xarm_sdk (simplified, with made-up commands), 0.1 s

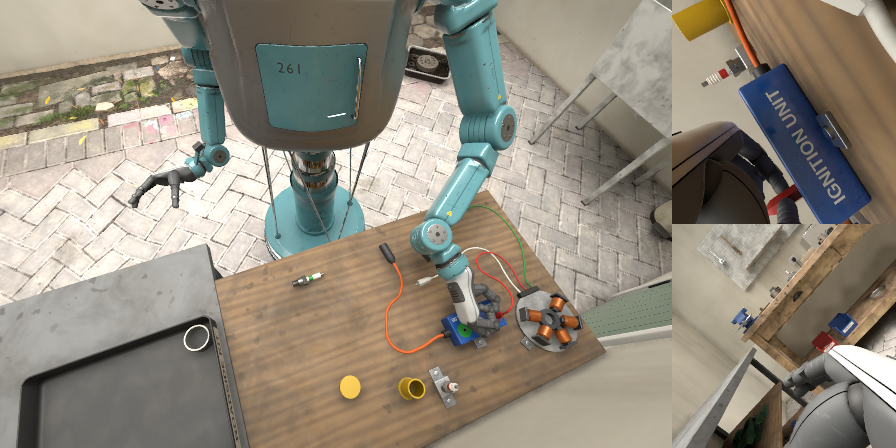R 190 -433 744, 99 -17 1, -17 -98 -7, 96, tips 15 -12 123, 21 106 124, 4 106 125. L 564 363 834, 30 91 -28, -94 33 6, 1, tips 17 -36 106, 18 -57 108, 6 -45 62. Base. Camera 661 -16 1460, -47 8 -88, 8 100 5
right.set_servo_cartesian([189.8, -433.2, 744.2, -78.3, -86.0, -111.3])
right.set_gripper_position(850)
right.move_thumb(15.0, -12.0, 123.1)
right.move_index(21.2, 105.6, 124.3)
right.move_middle(4.0, 106.3, 125.3)
left.set_servo_cartesian([564.3, 362.6, 833.8, 168.1, 73.2, -120.6])
left.set_gripper_position(6)
left.move_thumb(17.1, -35.7, 105.7)
left.move_index(18.4, -57.2, 108.0)
left.move_middle(6.4, -45.5, 62.3)
base.move(0.0, 0.0, 0.0)

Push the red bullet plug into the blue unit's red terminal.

right.set_servo_cartesian([189.7, -433.0, 744.5, -78.6, -86.0, -111.0])
left.set_servo_cartesian([563.4, 363.3, 832.9, 167.7, 73.3, -121.0])
left.set_gripper_position(0)
left.move_thumb(19.1, -48.2, 98.2)
left.move_index(20.9, -45.2, 100.0)
left.move_middle(6.5, -45.0, 61.8)
base.move(0.1, -0.1, 0.0)
